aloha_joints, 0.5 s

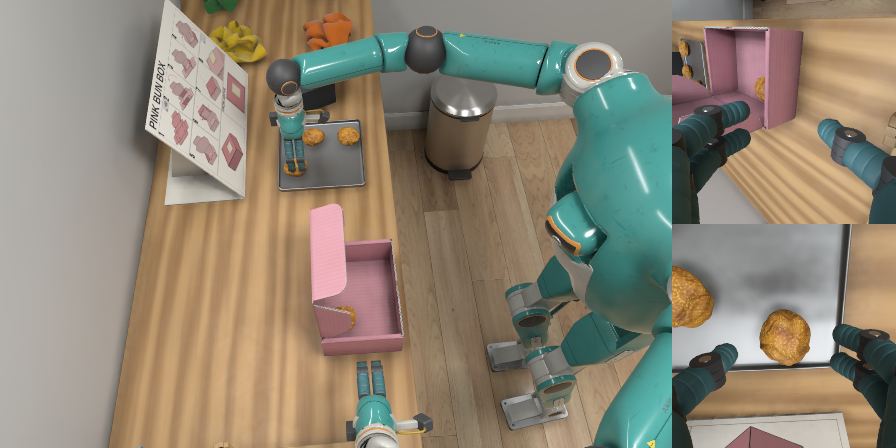R joints 91 53 -59 47 82 -94 -71, 636 -357 72, -1 -1 -100, 11 99 -1, 70, tips 0 -44 145, 12 43 147, -12 43 146. L joints 78 61 -38 63 118 -94 -75, 573 244 160, -7 -71 -71, 6 70 -71, 50, tips 0 34 146, 12 -33 147, -12 -33 147. Torso joints 447. Base. Camera 622 530 1115, -4 -54 -84, -99 15 -5
[1.360, 1.071, -0.658, 1.091, 2.060, -1.642, -1.306, 0.40, 0.000, 0.034, 0.146, 0.012, -0.033, 0.147, -0.012, -0.033, 0.147, 1.585, 0.928, -1.022, 0.823, 1.423, -1.647, -1.238, 0.55, 0.000, -0.044, 0.145, 0.012, 0.043, 0.147, -0.012, 0.043, 0.146, 0.447, 0.000, 0.000, 0.000]

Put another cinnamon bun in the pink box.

[1.360, 1.071, -0.658, 1.092, 2.061, -1.642, -1.307, 0.40, 0.000, 0.034, 0.146, 0.012, -0.033, 0.147, -0.012, -0.033, 0.147, 1.562, 0.831, -1.030, 0.652, 1.389, -1.567, -1.325, 0.49, 0.000, -0.039, 0.145, 0.012, 0.039, 0.147, -0.012, 0.038, 0.146, 0.447, 0.000, 0.000, 0.000]
